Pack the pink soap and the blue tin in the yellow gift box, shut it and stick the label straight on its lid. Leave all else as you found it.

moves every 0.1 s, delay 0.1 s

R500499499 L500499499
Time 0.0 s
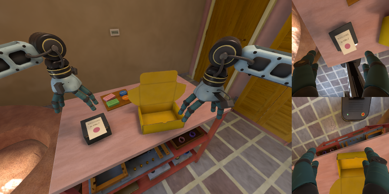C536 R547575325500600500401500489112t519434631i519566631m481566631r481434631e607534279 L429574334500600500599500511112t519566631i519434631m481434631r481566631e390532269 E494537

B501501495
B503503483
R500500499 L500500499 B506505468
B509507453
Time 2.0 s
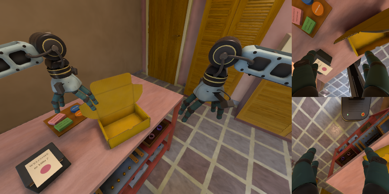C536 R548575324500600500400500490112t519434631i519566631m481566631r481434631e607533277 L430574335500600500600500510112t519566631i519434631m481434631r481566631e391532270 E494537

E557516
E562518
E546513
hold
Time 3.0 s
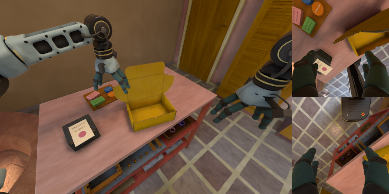C541 R571574308500600500401500517112t519434631i519566631m481566631r481434631e616532247 L460572349500600500599500483112t519566631i519434631m481434631r481566631e405530297 E510541

L485495509499480494500t500488500i500512500m500512500r500488500
L477495514498469492500t500488500i500512500m500512500r500488500
L474497517498463491500t500489500i500511500m500511500r500489500
L472500520498460490500t500489500i500511500m500511500r500489500
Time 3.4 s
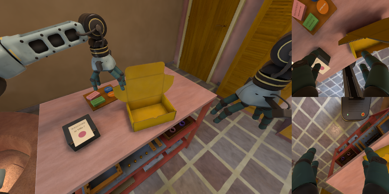C541 R571574308500600500401500517112t519434631i519566631m481566631r481434631e616532247 L456571353506600499600494506093t519554631i519445631m481445631r481555631e402532296 E510541

L472503521498459491500t500496500i500503500m500503500r500497500
L471506523498458491500t500493501i500511501m500511501r500489501
L472509523499458492500t500496500i500503500m500503500r500497500
L472512524499458492500i500503499m500503499r500497499e492506497
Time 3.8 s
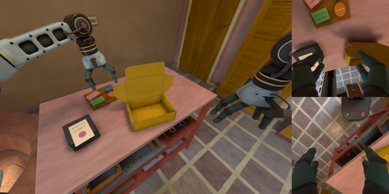C541 R571574308500600500401500517112t519434631i519566631m481566631r481434631e616532247 L447572360517599502585485550076t519546632i519453632m481453632r481547632e399535294 E510541

L473515524498458492500t500500499i500500499m500500499r500499499e493506497
L473517525498458492500t500490499i500517499m500517499r500483499
L474519525498458492500t500500499i500501500m500501500r500499500
L474521526498458492500t500501500i500499500m500499500r500501500
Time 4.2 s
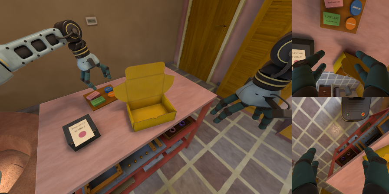C541 R571574308500600500401500517112t519434631i519566631m481566631r481434631e616532247 L438577368523597509552480583063t519540631i519461631m481461631r481539631e396537293 E510541

L474522526498458492500
L474524526498458492500
L475525525498458492500
L476526525499458491500
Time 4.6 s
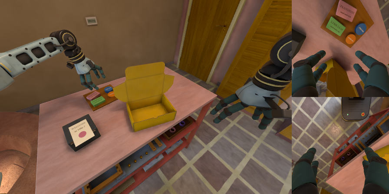C541 R571574308500600500401500517112t519434631i519566631m481566631r481434631e616532247 L430585377526595518506480598070t519543631i519457631m481457631r481543631e396541294 E510541

L476526524499458491500
L476525524499458491500
L477525523499458491500
L477525522500458490500e503508505
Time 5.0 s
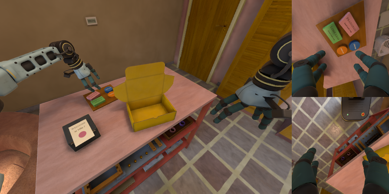C541 R571574308500600500401500517112t519434631i519566631m481566631r481434631e616532247 L423592385525593527465483592071t519543631i519457631m481457631r481543631e395544294 E510541

L478525521500458490500e504507504
L478523520500458490500e506506506
L479521518500459490500
L480518516500461490500
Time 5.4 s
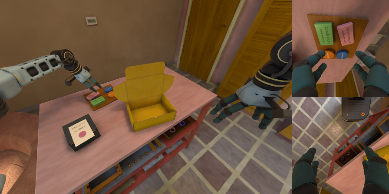C541 R571574308500600500401500517112t519434631i519566631m481566631r481434631e616532247 L416600392520591537425490566071t519543631i519457631m481457631r481543631e396546296 E510541

L482514513501466491500
L488509508501476494500
hold
hold
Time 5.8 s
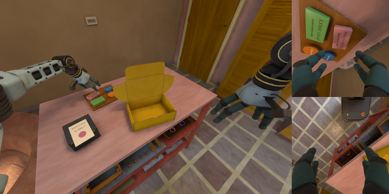C541 R571574308500600500401500517112t519434631i519566631m481566631r481434631e616532247 L409606397514589543405499532071t519543631i519457631m481457631r481543631e398548297 E510541

hold
hold
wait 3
L501498498
L501498497
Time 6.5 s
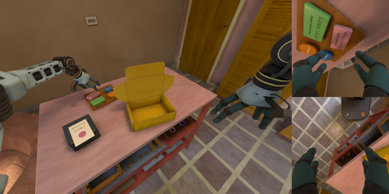C541 R571574308500600500401500517112t519434631i519566631m481566631r481434631e616532247 L409606398513589544404500528071t519543631i519457631m481457631r481543631e398548297 E510541

hold
hold
hold
L501505501500508500500t500495500i500505500m500505500r500495500
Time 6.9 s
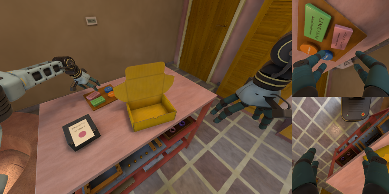C541 R571574308500600500401500517112t519434631i519566631m481566631r481434631e616532247 L409606397513589544404500528071t519543631i519457631m481457631r481543631e397548297 E510541

L502511502500516500500
L502519502500518500500t500495500r500495500
L501525502500514500500i500504500m500504500r500496500
L501525500t500492499i500512499m500512499r500488499
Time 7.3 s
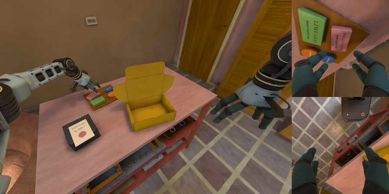C541 R571574308500600500401500517112t519434631i519566631m481566631r481434631e616532247 L410611398520589541410500543061t519538631i519461631m481461631r481538631e400552299 E510541

L501522499t500497500i500504500m500504500r500496500
L500518498t500501500i500499500m500499500r500502500
L500515498r500505500
L500510499
